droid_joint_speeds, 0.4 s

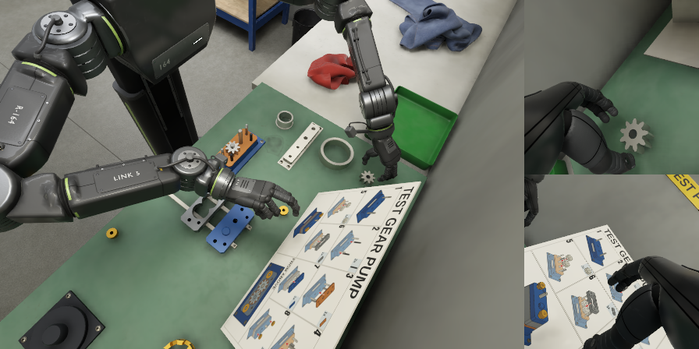R joints 82 66 -103 126 -13 -45 84, 559 -184 166, 69 4 -72, 65 41 64, 68, tips 12 -1 104, 20 80 106, 5 80 105, -8 34 56, -18 33 49. L joints 91 24 -114 65 77 -36 40, 685 123 51, 0 0 -100, -97 25 0, 48, tips 12 -9 104, 20 -70 105, 5 -70 105, -8 -34 55, -18 -33 50. Torso joints 730. Base. Camera 627 -370 690, -25 40 -88, 80 59 4

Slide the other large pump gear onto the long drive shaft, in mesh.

[0.00, 0.00, 0.00, 0.00, 0.00, 0.00, 0.00, 0.15, 0.000, 0.000, 0.000, 0.000, 0.000, 0.000, 0.000, 0.000, 0.000, 0.000, 0.000, 0.000, 0.000, 0.000, 0.000, -0.09, -0.09, 0.00, -0.10, -0.05, 0.05, 0.04, 0.40, 0.000, 0.000, 0.000, 0.000, 0.000, 0.000, 0.000, 0.000, 0.000, 0.000, 0.000, 0.000, 0.000, 0.000, 0.000, 0.000, 0.000, 0.000, 0.000]
